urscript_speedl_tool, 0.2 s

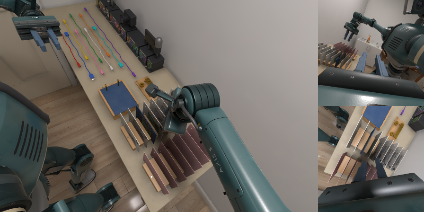R 85 436 227, -11 95 30, 21 -27 94, 26. L -271 342 388, 61 -1 -79, -78 -18 -60, 26. Base. Camera 665, 12 85 52, 99 -14 0

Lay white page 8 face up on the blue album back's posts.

speedl(in_tool([-0.041, -0.031, 0.090, 0.00, -0.06, 0.52]), a=5) # right
rq_move(196) # right
speedl(in_tool([-0.105, -0.089, -0.009, 0.62, 0.65, -0.72]), a=5) # left
rq_move(196) # left
set_base([0.000, 0.000, 0.00])
